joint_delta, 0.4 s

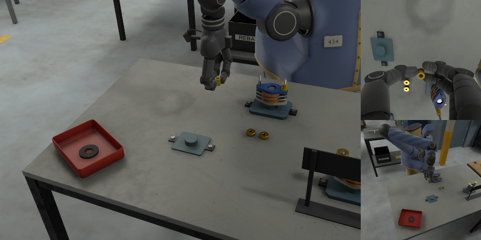R joints 15 138 -5 122 -73 45 -24, 445 -571 112, 1 1 -100, -81 58 0, 9, tips 0 -18 158, 15 12 159, -15 15 160. Torso joints 371. Base. Camera 1473 -818 773, -80 10 -59, 19 98 -8

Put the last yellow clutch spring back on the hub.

R483522607554526550627499t500501500i500500500m500498499 B500500500
